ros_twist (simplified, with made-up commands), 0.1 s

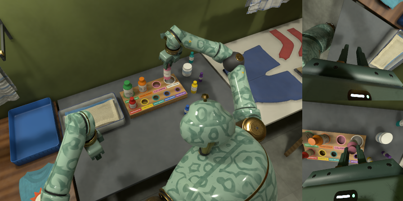R 670 -248 158, 20 -1 -98, 3 -100 1, 23. L 480 285 191, 1 0 -100, 100 -6 1, 25. Base. Camera 63 326 967, 48 -36 -80, -64 -77 -4

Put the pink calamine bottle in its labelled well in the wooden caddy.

right_twist: {linear: {x: 0.026, y: 0.091, z: -0.010}, angular: {x: 0.03, y: 0.00, z: 0.10}}
right_gripper: {position: 0.018}
left_twist: {linear: {x: 0.000, y: 0.000, z: 0.000}, angular: {x: 0.00, y: 0.00, z: 0.00}}
left_gripper: {position: 0.025}
cmd_vel: {linear: {x: 0.000, y: 0.000}, angular: {z: 0.00}}
